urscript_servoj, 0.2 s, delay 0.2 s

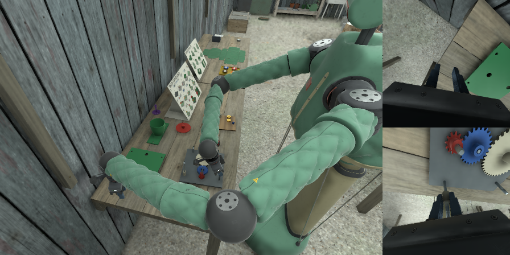R joints 65 3 -96 97 84 -95 68, 484 229 81, -33 -18 -93, 47 -88 0, 16. L joints 79 51 -96 75 86 -73 44, 891 480 121, 0 0 -100, 33 -94 0, 30. Torso joints 810. Base. Camera 484 890 944, 17 -73 -66, -97 -24 2
servoj([1.1306, 0.0591, -1.6669, 1.6980, 1.4626, -1.6560, 1.1887]) # right
rq_move(217) # right
servoj([1.3721, 0.8950, -1.6777, 1.3110, 1.5081, -1.2773, 0.7688]) # left
rq_move(185) # left
set_torso([0.810])
set_base([0.000, 0.000, 0.0000])

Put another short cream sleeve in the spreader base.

servoj([1.0929, 0.0544, -1.6955, 1.6517, 1.4181, -1.6236, 1.1547]) # right
rq_move(254) # right
